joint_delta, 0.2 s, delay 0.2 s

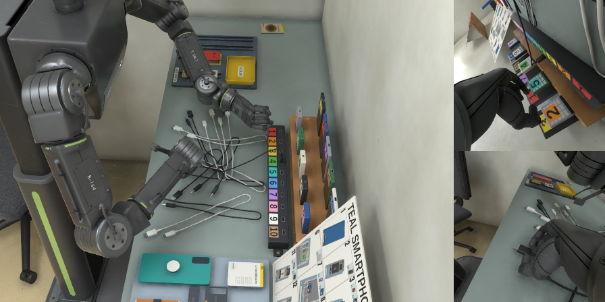R joints 16 28 -62 113 58 -64 -12, 234 38 6, -41 8 -91, 20 98 0, 9, tips 14 24 90, 15 54 91, 5 37 62, -8 34 55, -18 33 50. L joints 24 52 -71 113 -59 -38 22, 504 146 107, 96 22 -14, -23 97 0, 13, tips 14 -22 90, 14 -57 92, 5 -37 62, -8 -34 55, -18 -33 50. Torso joints 794. Base. Camera 492 -991 1109, -7 70 -71, 99 11 0

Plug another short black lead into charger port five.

R496497497483498512489499t500500500i500500500m500500501r500500501l501500500 L500500500500500500500501t500500500i499500500m500500500r500500500l500500500 B500500500
